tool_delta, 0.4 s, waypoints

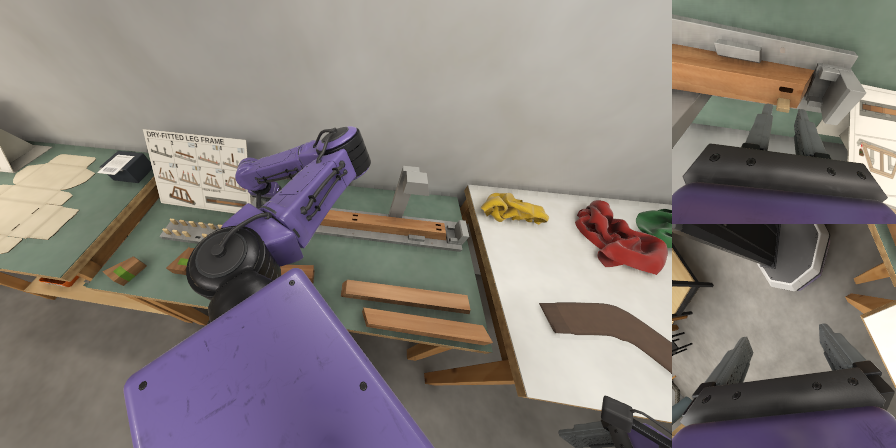R 377 504 -113, -32 93 -20, 48 34 81, 94. L -238 642 580, 6 94 35, -99 0 16, 33. Base. Head 52 54. Camera 748, 0 81 59, 100 0 0

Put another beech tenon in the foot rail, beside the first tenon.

R500500500 L569643467500500500500 B500500500
